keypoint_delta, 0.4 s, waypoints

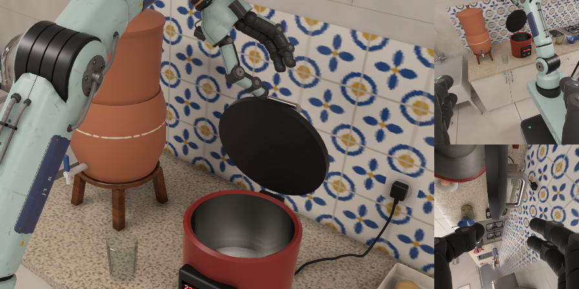R 127 380 981, 70 71 -13, 50 -35 79, 66, tips 0 -45 177, 15 44 178, -15 44 178. L -772 282 442, 68 48 55, 61 6 -79, 152, tips 0 92 177, 15 -91 178, -15 -91 178. Camera 901, 3 48 88, 100 -6 0

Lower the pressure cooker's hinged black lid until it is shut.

R505502509506495508495503490t500507500i500493500m500493500 L500500500
